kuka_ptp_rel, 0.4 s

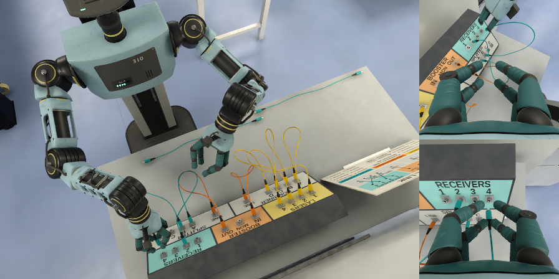R joints 71 13 -47 74 38 -98 129, 649 -104 194, 47 -1 -88, -1 -100 1, 14, tips 19 -15 131, 19 15 131, -19 10 129, -19 -9 129. L joints 58 30 -22 107 75 -97 83, 521 101 297, 36 -61 -70, -87 -50 0, 20, tips 19 18 131, 19 -18 131, -19 -18 131, -19 17 131. Torso joints 639. Base. Camera 767 44 1075, -37 12 -92, 38 93 -3

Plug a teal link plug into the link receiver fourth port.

R: PTP_REL {A1 0.86, A2 -1.88, A3 -2.21, A4 -4.37, A5 -2.56, A6 1.85, A7 -0.53}
R: GRIP(13.8)
L: GRIP(19.5)
